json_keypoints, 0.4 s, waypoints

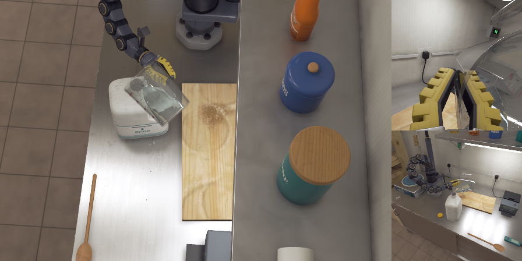R 362 -80 332, 68 71 17, 71 -70 11, 0. Camera 1089 -8 1746, -38 1 -93, -6 100 4
{"arm": {"points": [280.5, -166.0, 311.3, 354.9, -73.3, 330.6, 369.1, -87.3, 332.8]}}

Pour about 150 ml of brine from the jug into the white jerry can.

{"arm": {"points": [280.8, -166.0, 310.8, 355.0, -73.4, 331.3, 369.1, -87.4, 333.5]}}
